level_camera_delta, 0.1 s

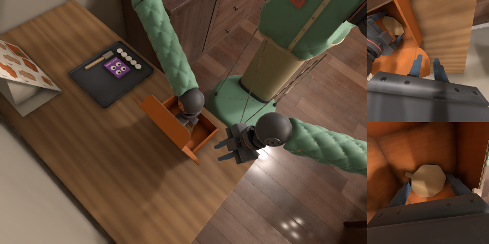R 98 849 383, 0 100 1, 72 0 69, 92. L 198 681 218, -42 91 -2, 26 10 -96, 29. Base. Camera 866, 10 90 42, 99 -11 0

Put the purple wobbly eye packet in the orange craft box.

R500488500 L500500500 B500500500
